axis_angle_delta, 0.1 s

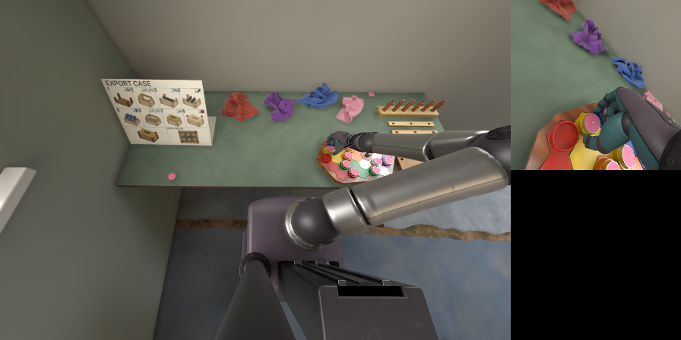R 455 -226 61, 0 0 -100, 96 29 0, 30, tips 15 16 124, 15 78 125, 6 43 74, -10 41 66, -22 39 59. Base. Camera 1 152 797, 41 0 -91, 0 -100 0

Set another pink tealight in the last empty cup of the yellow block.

position: -0.3 2.0 3.6; rotation: 0.05 0.06 1.00 1.0; gripper: 3.0; thumb: 0.0 0.0 0.0; index: 0.0 0.0 0.0; middle: 0.0 0.0 0.0; ring: 0.0 0.0 0.0; little: 0.0 0.0 0.0
base: 0.0 0.0 0.0
